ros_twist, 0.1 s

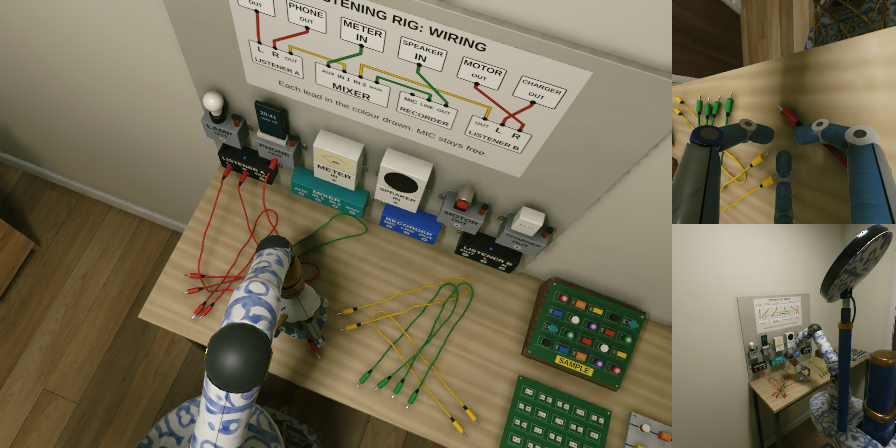R 408 -51 38, -32 -45 -83, 49 67 -56, 26, tips 0 -21 133, 18 10 132, -18 10 133. Base. Camera 199 -172 1282, 35 13 -93, 38 -92 1

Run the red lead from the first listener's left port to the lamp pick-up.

twist: {linear: {x: -0.084, y: -0.034, z: -0.023}, angular: {x: 0.00, y: 0.01, z: 0.06}}
gripper: {position: 0.026}
thumb: {thumb_x: 0.000, thumb_y: 0.000, thumb_z: 0.000}
index: {index_x: 0.000, index_y: 0.000, index_z: 0.000}
middle: {middle_x: 0.000, middle_y: 0.000, middle_z: 0.000}
cmd_vel: {linear: {x: 0.000, y: 0.000}, angular: {z: 0.00}}
